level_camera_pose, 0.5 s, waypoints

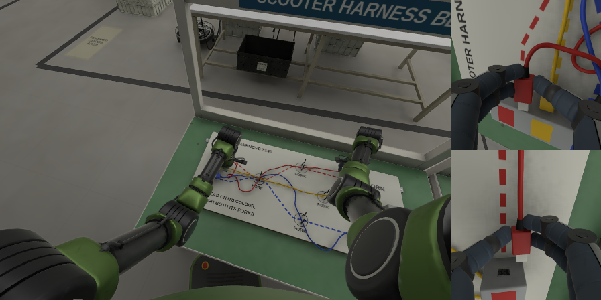R 572 846 418, 8 99 15, 12 -16 98, 12, tips 0 -22 144, 12 5 145, -12 9 146. L 19 816 456, 11 91 40, -31 42 -85, 11, tips 0 14 144, 12 -10 146, -12 -17 146. Base. Camera 901, 0 84 54, 100 0 0
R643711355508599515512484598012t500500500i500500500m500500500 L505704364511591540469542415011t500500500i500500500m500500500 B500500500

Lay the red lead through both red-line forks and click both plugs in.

R644711349508599514520484597000t500519492i500488493m500484493 L507711372505598520467521408000t500481491i500516493m500516493
